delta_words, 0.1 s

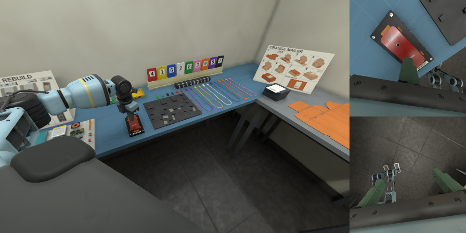R 458 237 -45, 0 100 0, 88 0 -48, 110. L -239 491 506, 0 100 0, 85 0 -53, 0. Base. Head 29 43. Camera 1379, 0 68 73, 100 0 0

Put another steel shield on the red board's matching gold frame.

R right 0 L right 10 down 1 away 2 ccw 3 open 30 B500500500
